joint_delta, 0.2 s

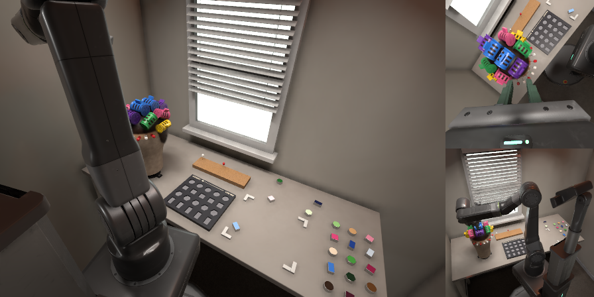R joints -61 14 85 -21 85 127, 372 271 410, 27 -23 -93, -88 -46 -14, 28. Torso joints 433. Base. Camera -204 -259 672, 81 18 -56, 26 -96 6

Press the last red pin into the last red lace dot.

R567440517537481484500 B500500500
